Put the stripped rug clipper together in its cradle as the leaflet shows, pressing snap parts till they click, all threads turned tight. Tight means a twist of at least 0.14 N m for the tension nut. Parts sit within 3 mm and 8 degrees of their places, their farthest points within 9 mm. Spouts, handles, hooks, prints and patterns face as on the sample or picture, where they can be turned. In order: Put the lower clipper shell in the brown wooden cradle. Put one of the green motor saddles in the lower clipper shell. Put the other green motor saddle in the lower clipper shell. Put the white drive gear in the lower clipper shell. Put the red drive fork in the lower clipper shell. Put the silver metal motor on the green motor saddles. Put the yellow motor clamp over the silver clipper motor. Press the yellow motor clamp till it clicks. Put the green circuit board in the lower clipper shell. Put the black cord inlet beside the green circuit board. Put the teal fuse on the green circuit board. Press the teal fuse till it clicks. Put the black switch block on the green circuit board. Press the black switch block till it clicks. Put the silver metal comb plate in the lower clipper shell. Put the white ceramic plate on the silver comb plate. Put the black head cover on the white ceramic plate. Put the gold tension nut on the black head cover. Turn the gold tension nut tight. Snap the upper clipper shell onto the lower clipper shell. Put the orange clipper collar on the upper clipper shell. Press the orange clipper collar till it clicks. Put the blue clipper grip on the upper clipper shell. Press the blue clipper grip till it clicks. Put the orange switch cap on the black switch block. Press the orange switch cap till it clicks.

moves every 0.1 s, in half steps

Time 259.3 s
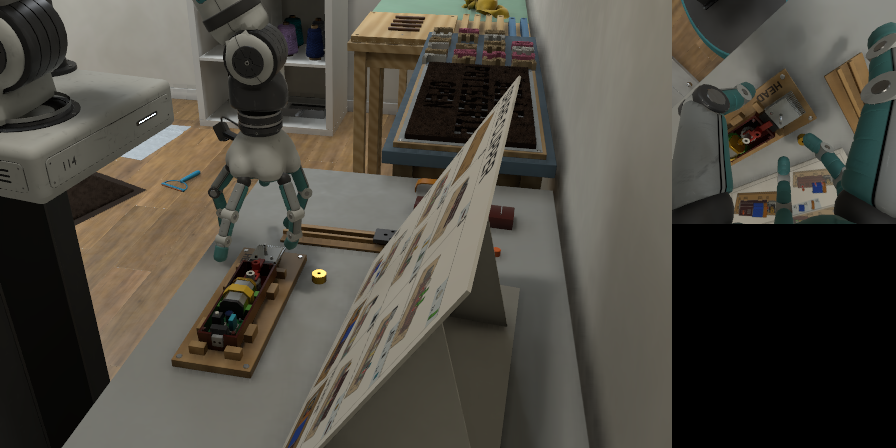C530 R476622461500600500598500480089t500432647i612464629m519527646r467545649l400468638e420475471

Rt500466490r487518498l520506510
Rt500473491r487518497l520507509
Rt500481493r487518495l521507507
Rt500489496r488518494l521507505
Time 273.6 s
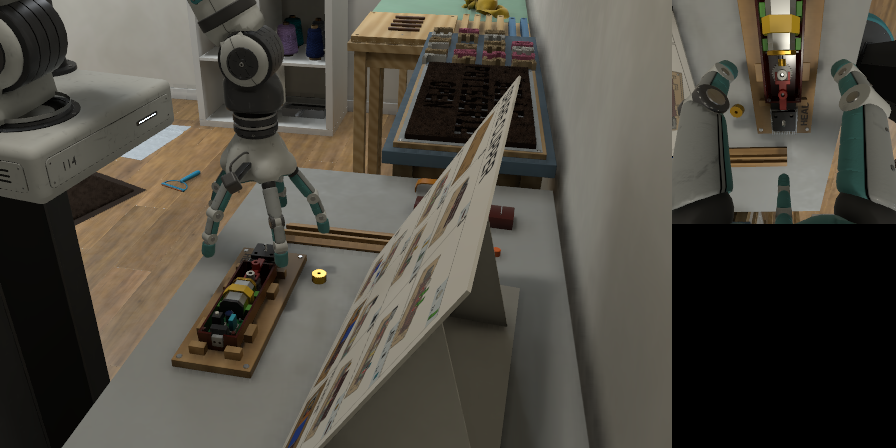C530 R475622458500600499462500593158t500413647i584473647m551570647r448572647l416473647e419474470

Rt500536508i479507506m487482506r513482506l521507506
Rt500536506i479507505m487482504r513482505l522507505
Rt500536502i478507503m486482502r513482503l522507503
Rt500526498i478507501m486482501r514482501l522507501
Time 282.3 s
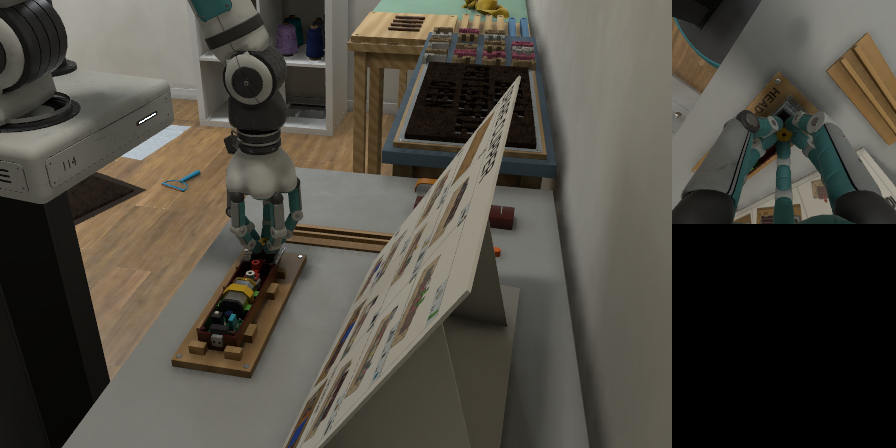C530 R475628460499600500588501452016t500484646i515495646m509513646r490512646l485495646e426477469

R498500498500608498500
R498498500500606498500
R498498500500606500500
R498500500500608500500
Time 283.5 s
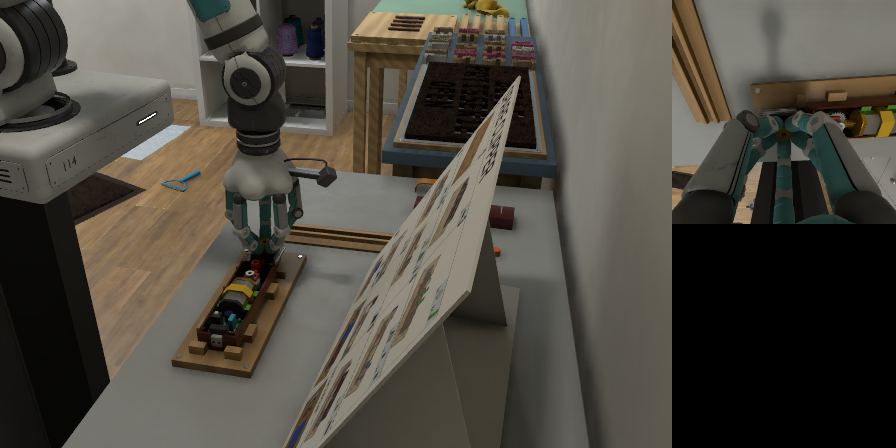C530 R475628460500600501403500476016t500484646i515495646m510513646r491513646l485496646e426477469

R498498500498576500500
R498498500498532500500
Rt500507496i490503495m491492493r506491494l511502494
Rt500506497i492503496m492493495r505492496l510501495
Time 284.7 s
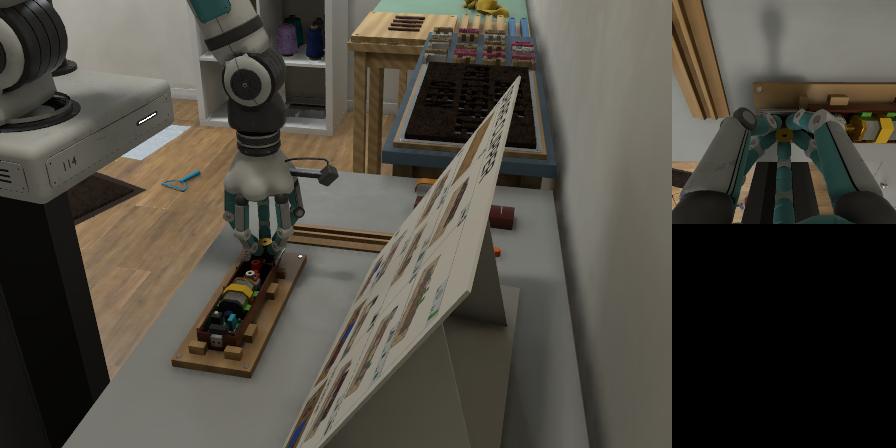C530 R475628460500600500413500451022t500481645i518494646m511515646r489515646l483495646e426477469

R498498498500396500500m502501500
R498498498500396500500
R498498500500396500500i501500501m501501501r499501501l498499501
R498498500502396498500t500499501i501500501
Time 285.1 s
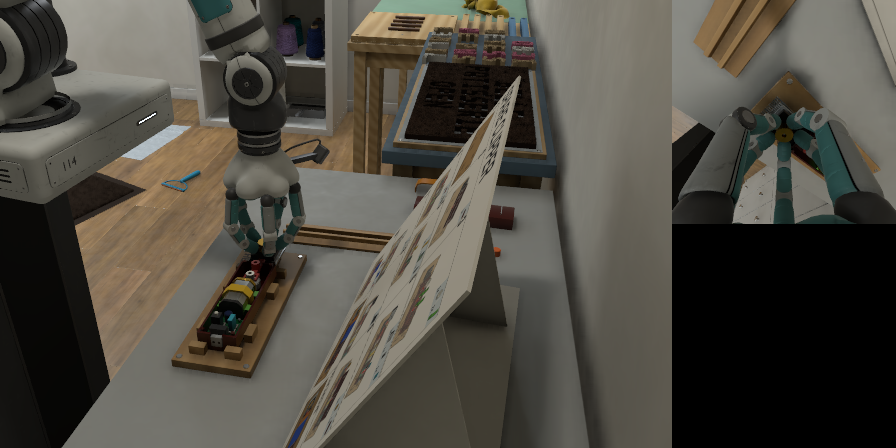C530 R475628460499600500472500404025t500480646i519493646m513516646r488516646l481494646e426477469

R498498498502394500500
R498498498500394500500t500499500
R498498500500396500500
R496498500500396500500
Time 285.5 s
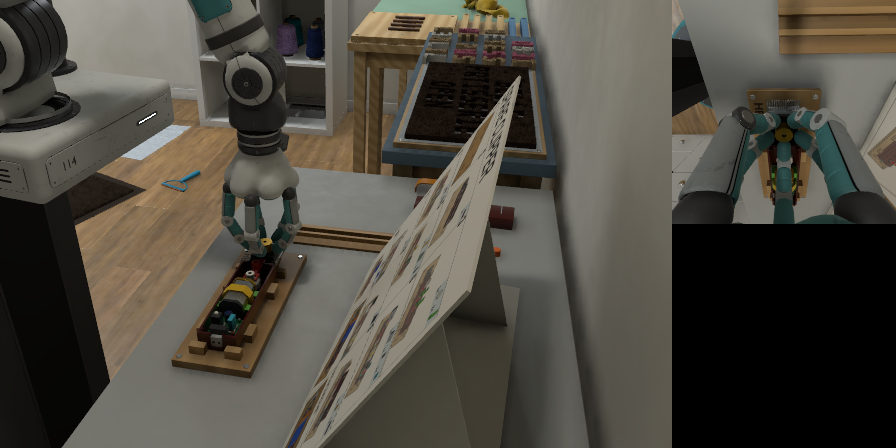C530 R475628460499600500548500412026t500479646i520493647m513517647r488517647l480494646e426477469

R498498498500396500500
R498500498500396500500
R498500498500396500500
R498498500502394500500
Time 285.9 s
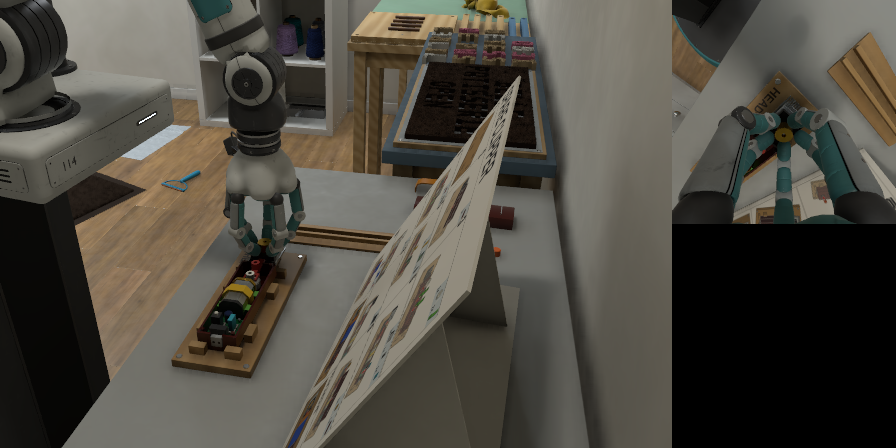C530 R475628460500600499596500471026t500479646i520493647m513517647r488517647l480494646e426477469

R498498500502394500500
R498498498500396500500
R496498498500396500500
R498498500500396500500
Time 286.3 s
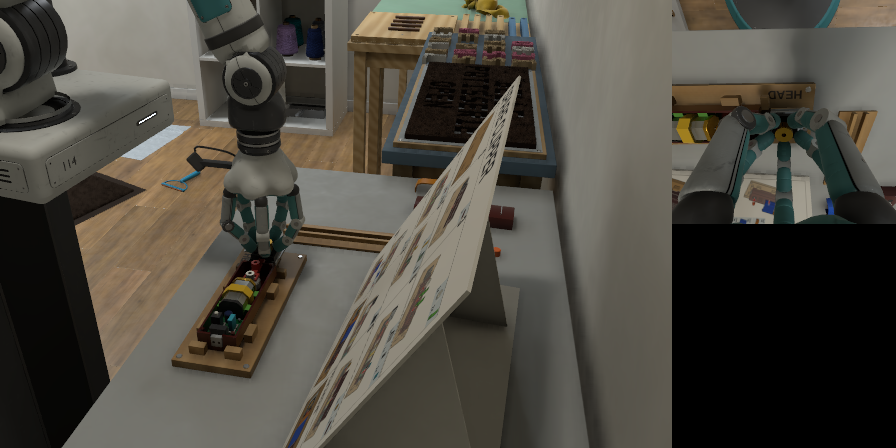C530 R475628460500600500588501547026t500479646i520493647m513517647r488517647l480494646e426477469

R498500500500396500500
R498500500500394500500
R498498498500394500500
R498498498500396498500
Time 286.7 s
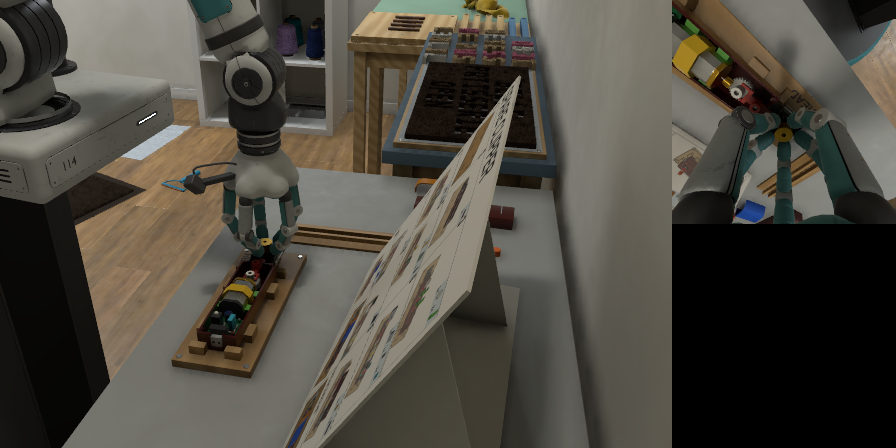C530 R475628460500600499529501596026t500479646i520493647m513517647r488517647l480494646e426477469

R498498498502396498500
R496498500500396500500
R496498500500396500500
R498498500500394500500
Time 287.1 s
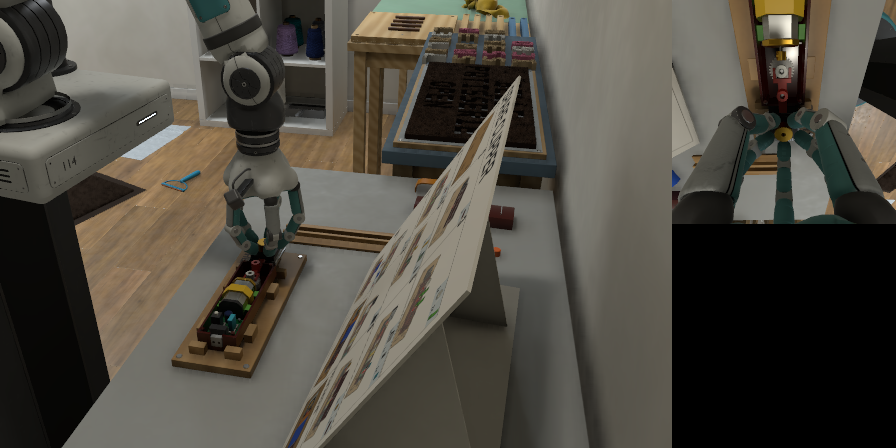C530 R475628460500600500454500589026t500479646i520493647m513517647r488517647l480494646e426477469

R498498498500394500500
R498500498500396500500
R498500498500412500500
R498498500500452500500
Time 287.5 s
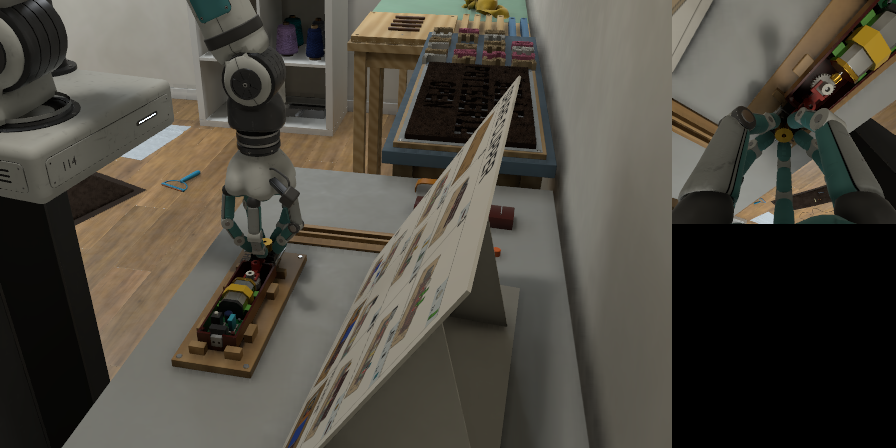C530 R475628460500600500408500539026t500479646i520493647m513517647r488517647l480494646e426477469

hold
hold
Ri499501500m499499500r500499500l501500500
R498498498500506500500t500504500i496502500m497497500r503496500l504501500
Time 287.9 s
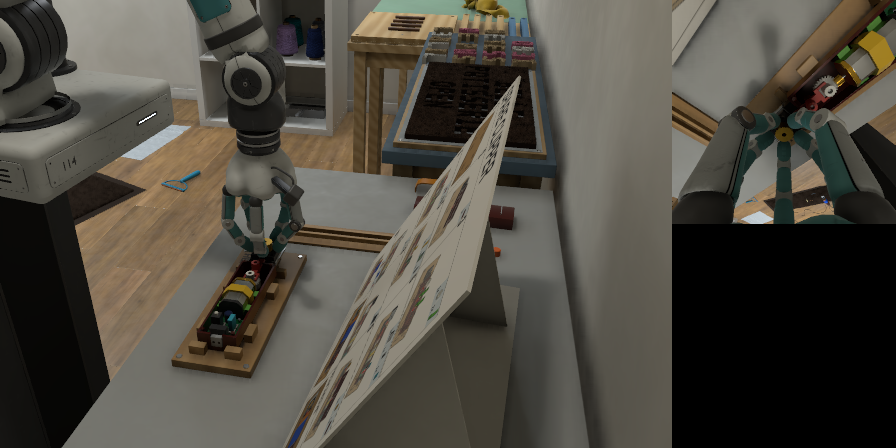C530 R475628460500600500408500538025t500479646i519494647m513516647r488516647l481494647e426477469

R498498498500518500500i495502500m496496500
R498500498500536498500t500504500i495501500m496496500r503496500l505502500
R498500500500564498500t500505500i497501500m497496500r503496500l505502500
R498498500500590500500t500502499i496501498m498497498r502497498l503501498
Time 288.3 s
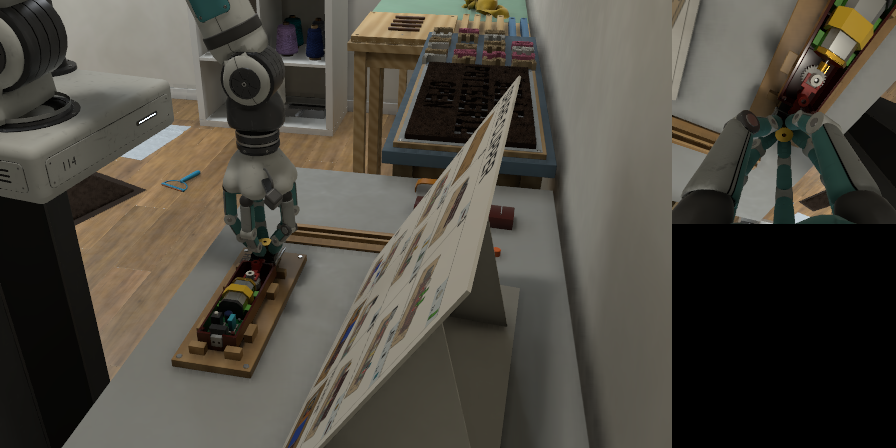C530 R475628460500600500427500569018t500483647i516494648m511513648r490514648l484495648e426477469

R498498500500602500500t500505497i491504494m493492494r505492494l508502495
R498500500500604500500t500509494i485506491m490488490r508488491l513503491
R498498498500604500500t500510494i485506491m489488491r509487491l515503491
R498498498500606500500
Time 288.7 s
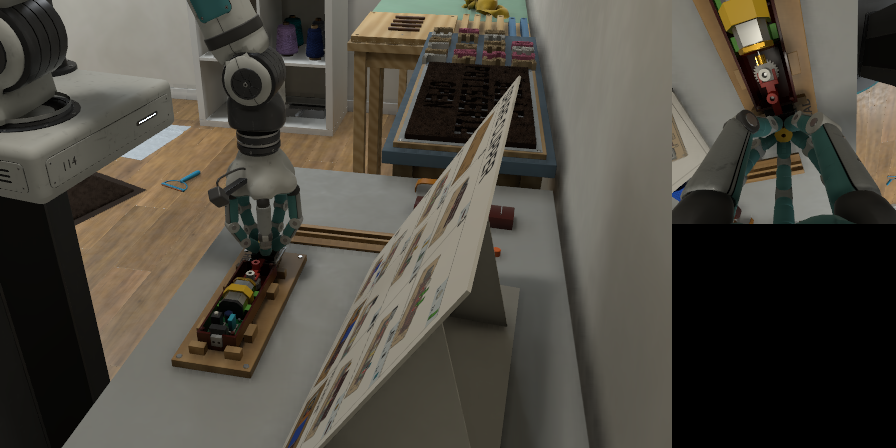C530 R475628460500600500496500600016t500484646i514495646m510512646r491513646l485496646e426477469

R498498500500606500500
R498496500500604500500
R498496498500604498500i486506492
R498496498500606498500
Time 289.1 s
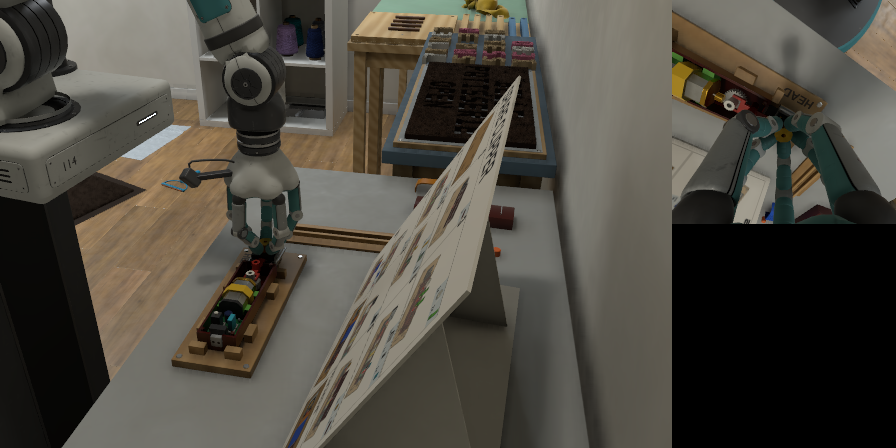C530 R475628460500600500568500573016t500484646i514495646m510512646r491513646l485495646e426477469

R496498500500606500500
R496498500500604500500
R498498498500604500500
R498496498500606500500
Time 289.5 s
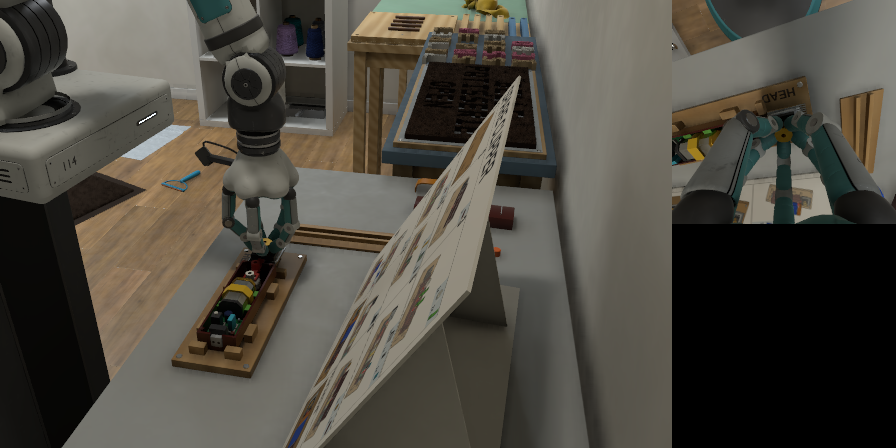C530 R475629460500600500600500504016t500484646i514495646m510512646r491513646l485495646e426477469

R498496500500606500500i487507492m489490492l515502492
R498496500500604500500
R498498498500604500500
R498498498500604498500
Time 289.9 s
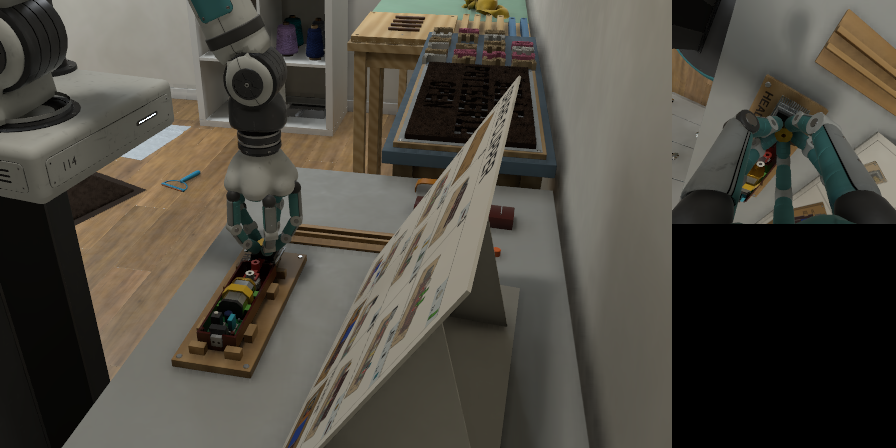C530 R475629460499600500574500433016t500484646i515496646m509513646r490512646l485495646e426477469

R498496500500606498500
R496496500500606500500
R496498500500604500500
R498498500500604500500
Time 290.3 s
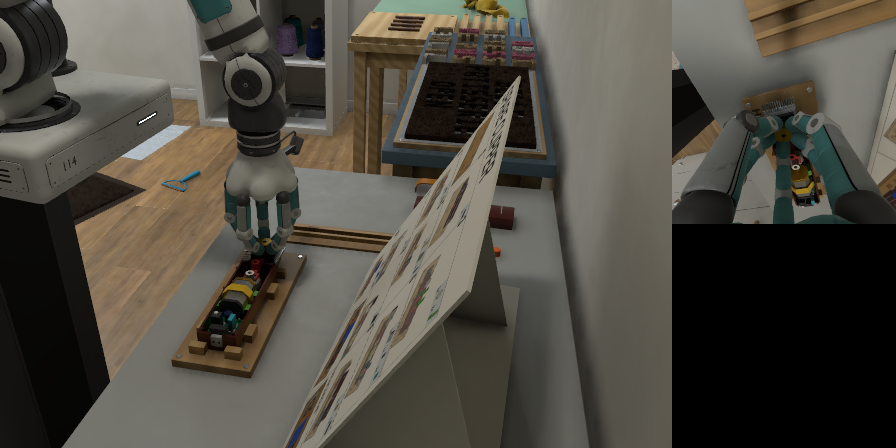C530 R475629460500600500505500400016t500484646i515496646m509513646r490512646l485495646e426477469

R498496498500606500500i486504492r511489492
R498496498500606500500
R498496500500604500500
R498498500500604500500
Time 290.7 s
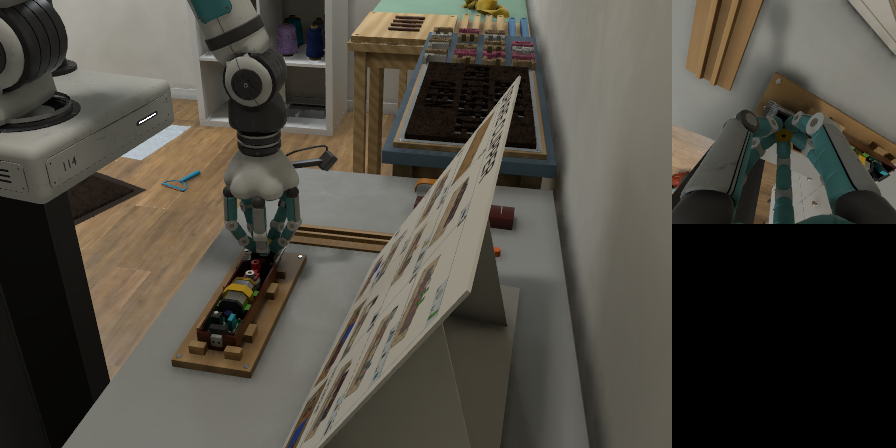C530 R475628460499600500433500425016t500484646i515495646m509513646r490513646l485495646e426477469

R498498500500604500500
R498496500500604498500
R498496500500604498500
R498496500500578500500
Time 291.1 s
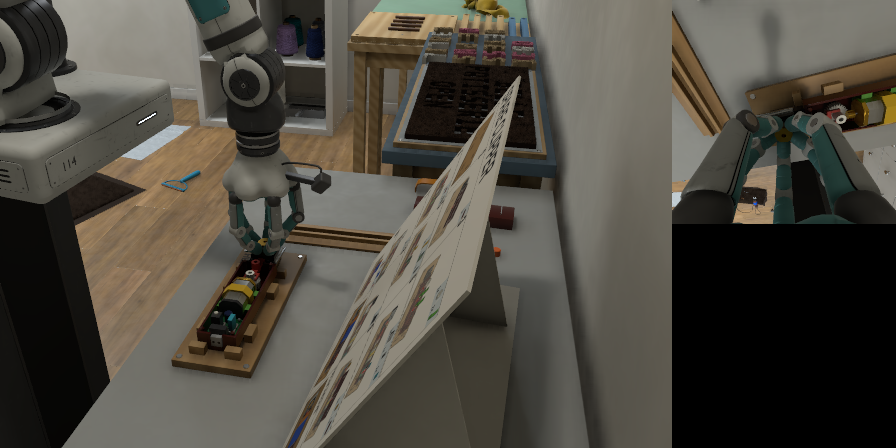C530 R475628460500600501400500492016t500484646i515495646m509513646r490513646l485495646e426477469

R498498500500536500500
Rm490489491l514504491
R498496500500500500500
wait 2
Rm491489492r510489492l513503493
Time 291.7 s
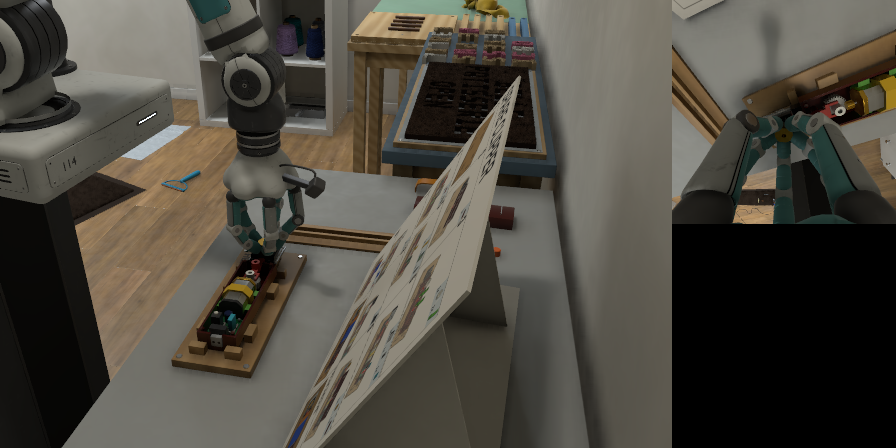C530 R475628460500600500400500500016t500484646i515495646m509513646r490513646l485495646e426477469

R498498500500498500500t500504498i493502497m495495497r505495497l506502497
R498498500500494500500t500499500i500500501m499500500r500500501l500500501
R498498500500482500500i501500500m500501500r500501500l499500500
R498498500500466500500m500500499r500501499
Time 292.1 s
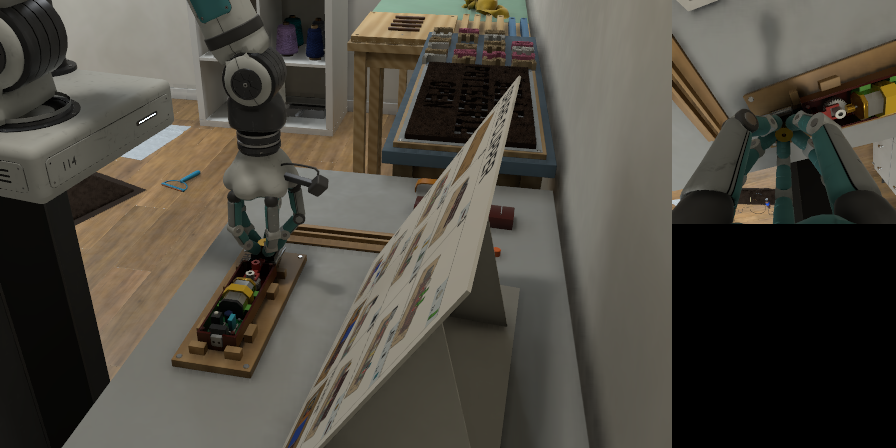C530 R475628460500600500400500490019t500482646i517496647m510514647r489514647l483495647e426477469

R498500500500436500500t500499500i500499499m501500499r500501499l499500499
R498500498500410498500t500498500i501499499m501501499r499501499
R498498498500398498500i501498499m502501500r499502500l498499500
R496498500500396500500m501501500r499501500
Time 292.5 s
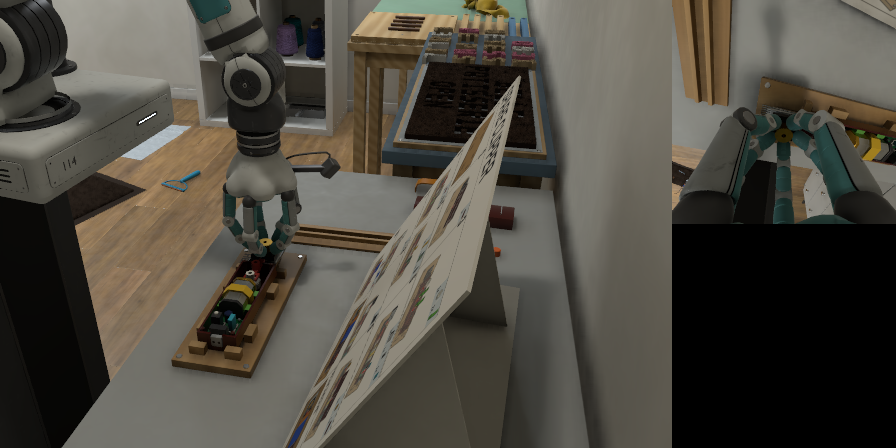C530 R475629460500600500427500431023t500481646i518494646m511515646r488515647l482494646e426477469

R496498500500394500500i501500500
R498498498502394500500i502500500m501501500r499501500
R498498498500396500500t500499500m501501500l499500500
R498500500500396500500
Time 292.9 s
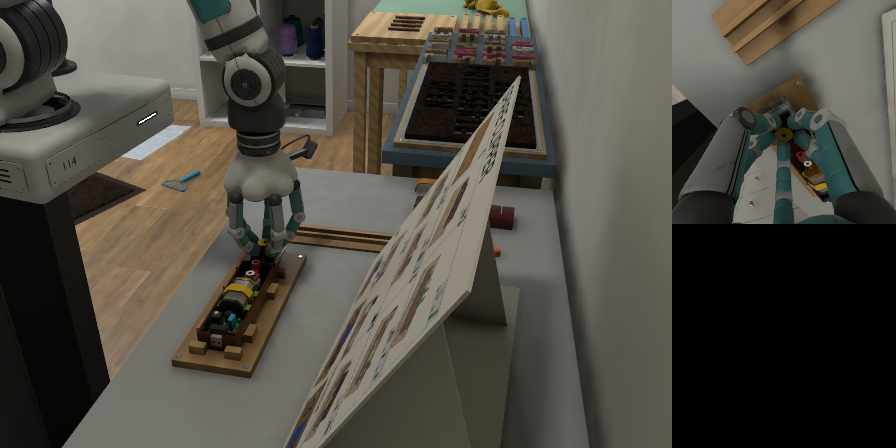C530 R475629460500600500497500400025t500480646i519494646m512516646r488516647l481494646e426477469

R498498500500396500500r500501500
R498498498500396500500
R498498498500396500500
R498498500500394500500
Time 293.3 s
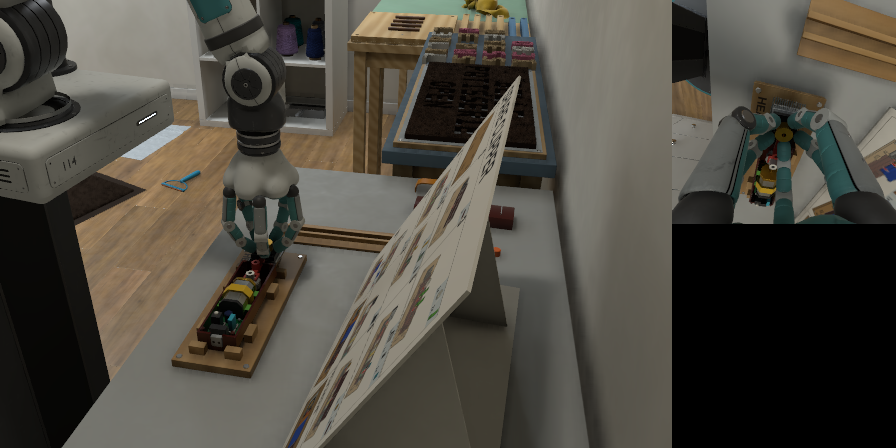C530 R475629460500600500568500427025t500480646i520494646m512517646r488517647l481494646e426477469

R498498500500394500500
R496498498500396500500
R496500498500396500500
R498500498500396500500
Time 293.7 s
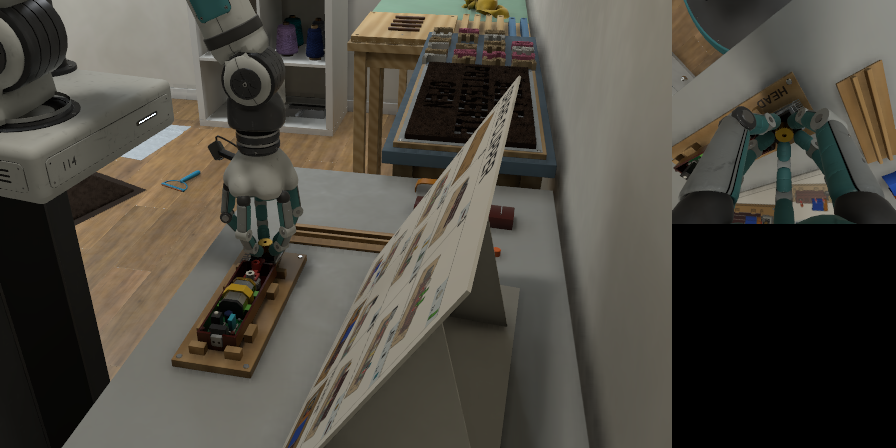C530 R475629460500600500600500496026t500480646i520494646m512517646r488517647l481494646e426477469

R498498500500396500500
R498498500500394500500
R498498500500394500500
R498498498500396500500
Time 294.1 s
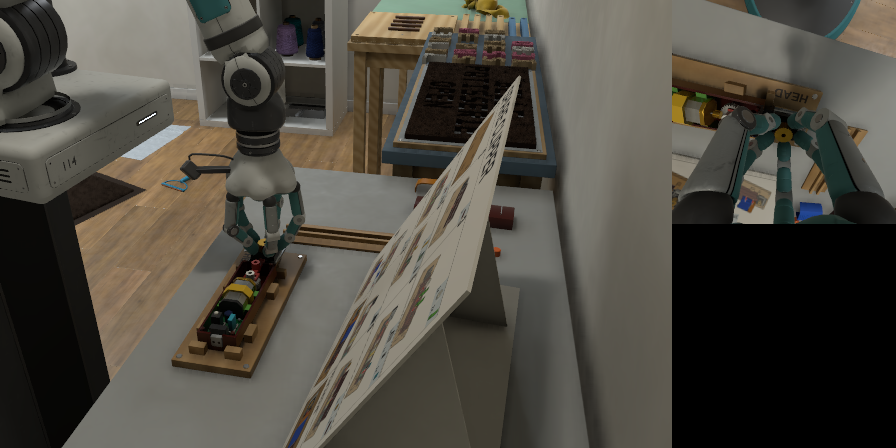C530 R475629460500600500573500568026t500480646i520494646m512517646r488517647l481494646e426477469

R498498498500396500500
R498498500500396500500
R498498500500396500500
R498498498500396500500
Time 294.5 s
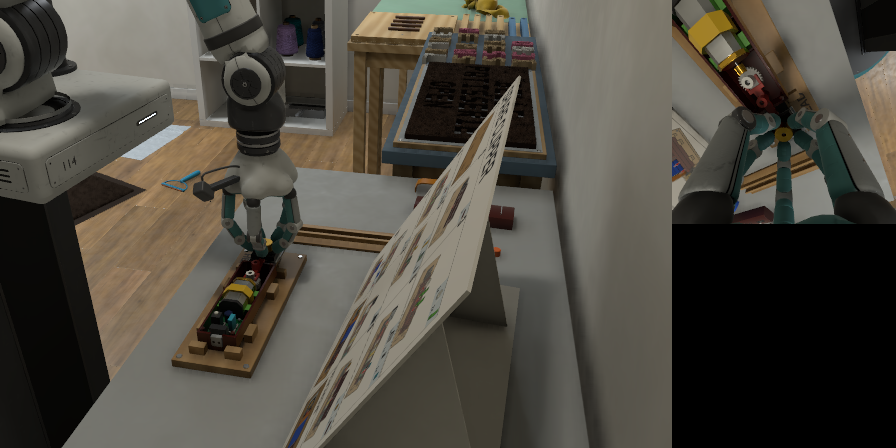C530 R475628460500600500505500600026t500480646i520494646m512517646r488517647l481494646e426477469

R498500498500394500500
R496500500500394500500
R498498500500396500500
R498498498500396500500
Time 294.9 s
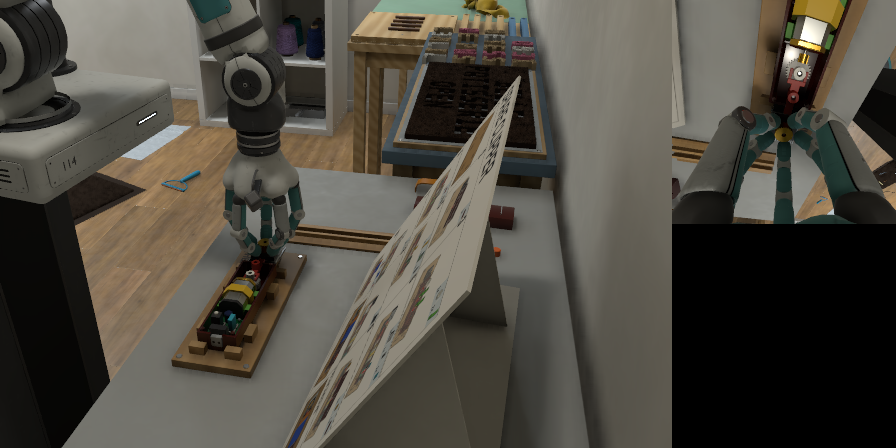C530 R475629460500600500433500574026t500480646i520494646m512517646r488517647l481494646e426477469

R498498498500396500500
R498498498500422500500
R498498500500464498500
hold
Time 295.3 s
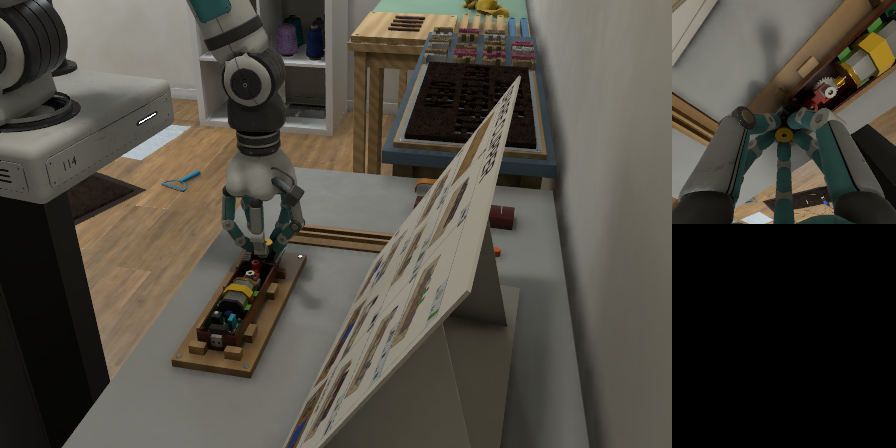C530 R475629460501600500407501537026t500480646i520494646m512517646r488517647l481494646e426477469

R496498500502500500500
hold
hold
Rt500499500
R498498498500502500500t500503500i497501500m498497500r502497500l503501500
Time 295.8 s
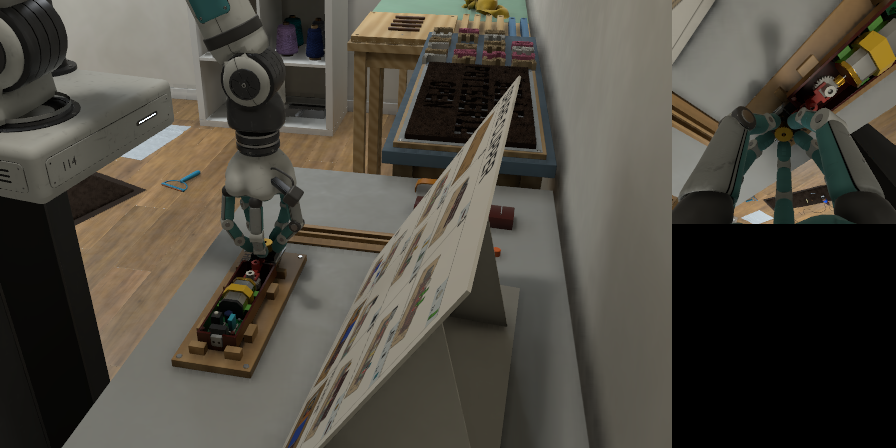C530 R475628460500600501407500538026t500479646i520494646m512517646r488517647l481494646e426477469

R498498498500506500500i496501500m497496500r503496500l504501500
R498500498500518500500t500504500i496501500r503496500
R498500500500536500500t500504500i496501500m497496500r503496500l504501500
R498498500500564500500t500499500i499500500m499499500r501499499l501500500
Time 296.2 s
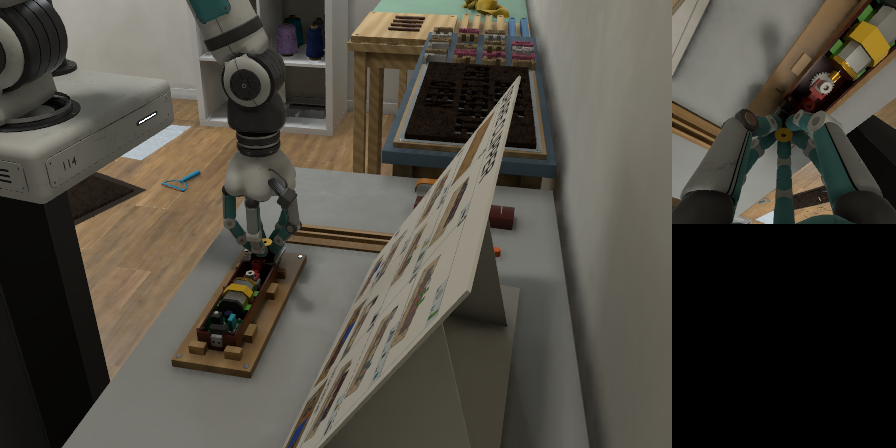C530 R475629460500600500414500551019t500482647i516495647m510513647r490514647l483495647e426477469

R498498500500590500500t500503498i494502497m496495496r504494496l506502497
R498500498498602500500t500507496i489504494m492491493r506490493l511503494
R498500498498604500500t500511494i486506491m490488491r508487491l515504491
R498498500500604500500m490489492
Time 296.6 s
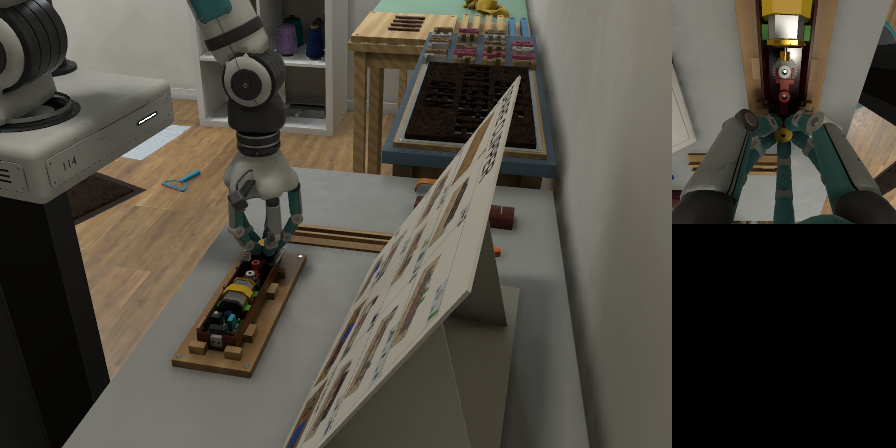C530 R475629460500600500468500595016t500483646i515495646m510512646r491513646l484495646e426477469

R498498500500606500500t500509495
R498496498500606500500m490490492
R498496498500604498500
R498498498500604498500l515503491
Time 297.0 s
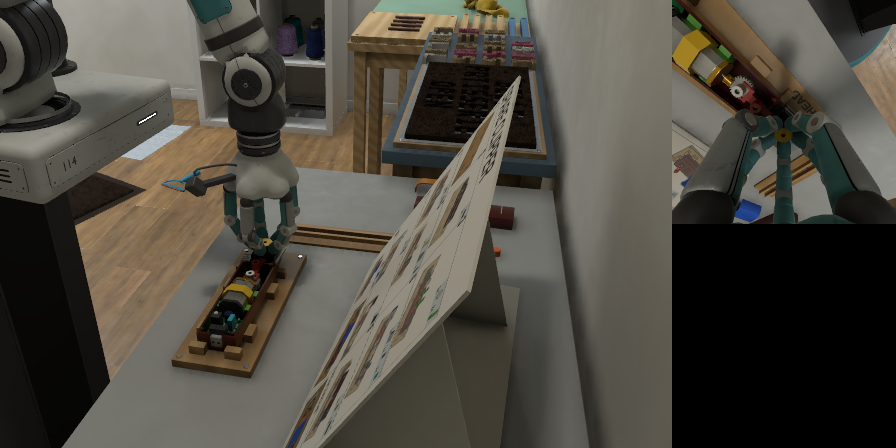C530 R475629460500600500544500590016t500483646i515495646m510512646r491513646l484495646e426477469

R498498500500606500500
R498496500500606500500
R496496500500604500500
R496498498500604500500
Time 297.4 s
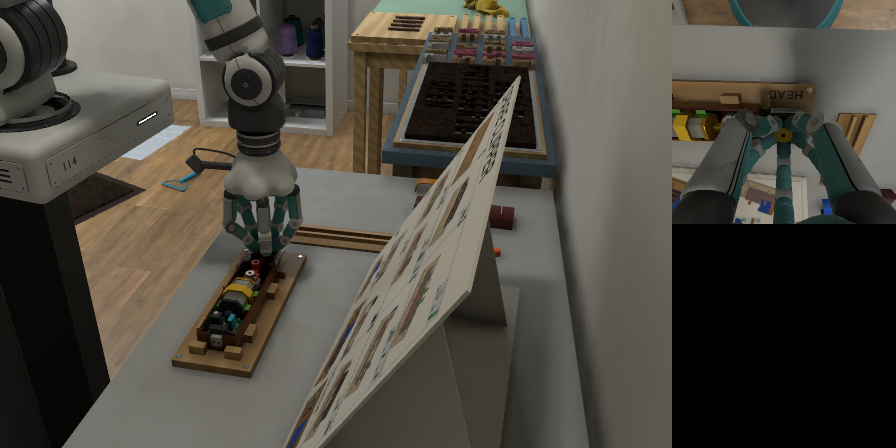C530 R475629460500600499594500533016t500483646i515495646m510512646r491512646l484495646e426477469

R498498498500606500500
R498498498500606500500
R498496500500604500500m490491492l515502491
R498496500500604500500
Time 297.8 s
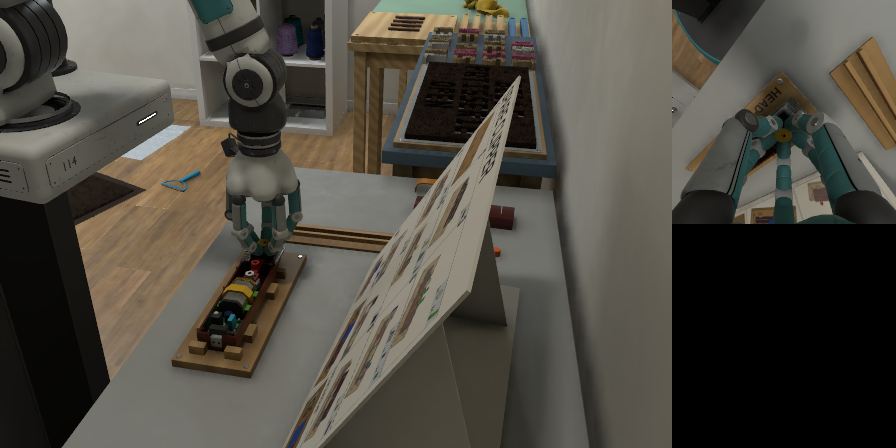C530 R475629460499600500590500457016t500483646i515495646m509512646r491512646l484495646e427477469

R498496500500604498500
R496498498500606498500
R496498498500606500500i488505493r509489493
R498496500500604500500
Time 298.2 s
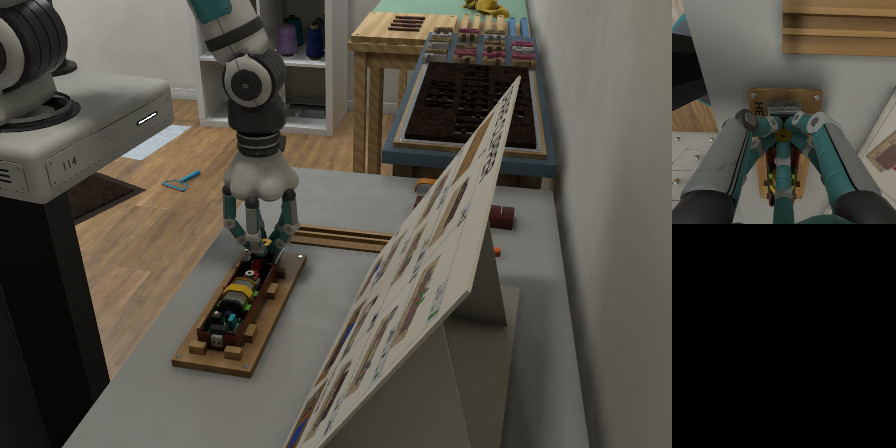C530 R475629460499600500533500406016t500483646i515495646m509512646r490512646l485495646e427477469

R498496500500604500500
R498496500500606498500
R498498500500606498500
R498498500500604500500
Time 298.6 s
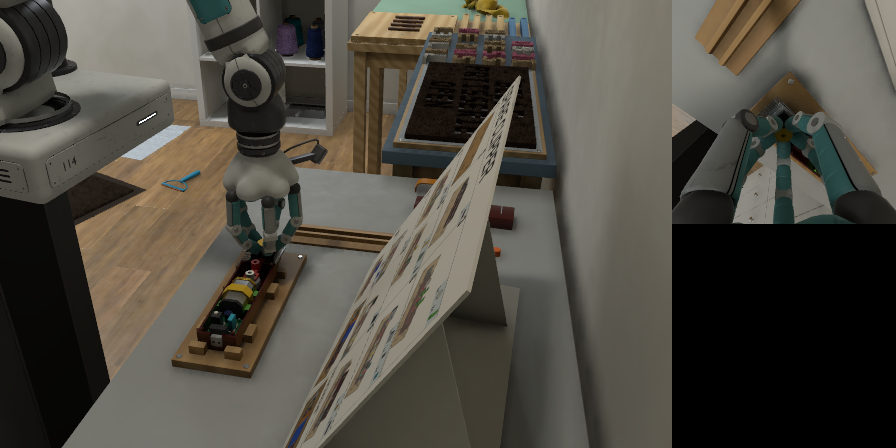C530 R475629460500600500457500410016t500484645i515496646m509512646r490513646l485495646e426477469

R498496500500604500500
R498496500500604500500
R498496500500604500500
R498496500500606500500
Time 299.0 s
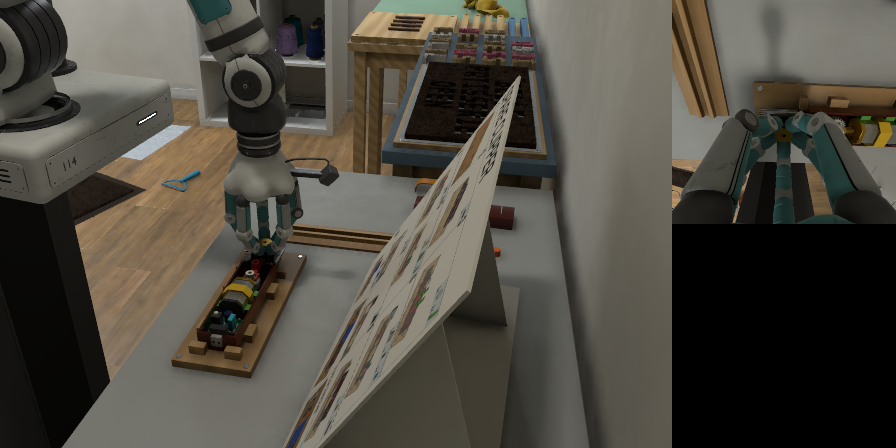C530 R475629460499600500406500465016t500484645i515496646m509512646r490513646l485495646e426477469

R498496500500578498500
R498496500500536498500
hold
Ri487503492m490490493r510489492l514503492
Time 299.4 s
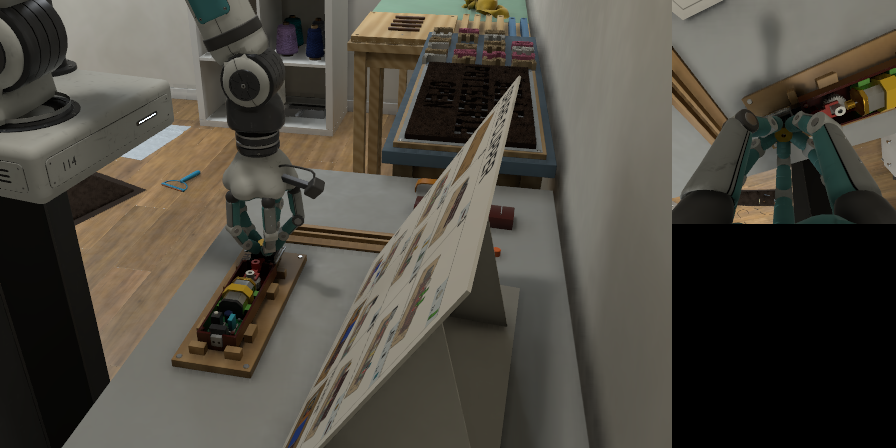C530 R475629460500600500400500500016t500484645i515496646m509512646r491512646l485495646e426477469

R498498500m491491493r509490492
R498498500500498500500t500504498i494502497m495495497r504495497l507502497
R498498500500496500500t500499500i500501500m500500499r499500500l500499500
R498498500500488500500i501500500m500501500l499500500
R498498500500474500500m500501500r500501500
